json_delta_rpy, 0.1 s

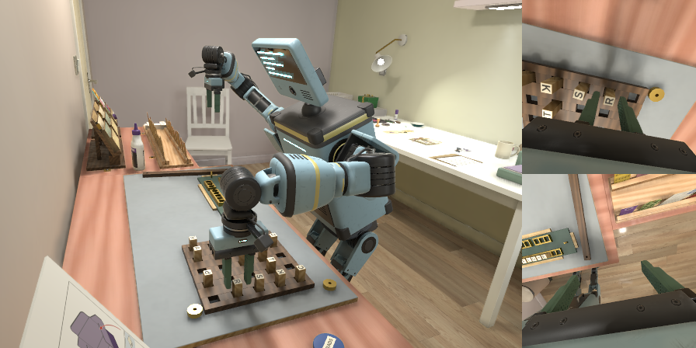R 365 -350 1257, 0 0 -100, 0 -100 0, 110. L 550 511 1045, 0 0 -100, 100 -1 0, 33. Base. Camera 761 1087 1509, -38 -86 -35, -92 39 4

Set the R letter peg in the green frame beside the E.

{"left": {"position": {"x": -0.1, "y": 0.2, "z": -2.4}, "rotation": {"roll": 0.0, "pitch": 0.1, "yaw": 0.1}, "grip": 0.00}}
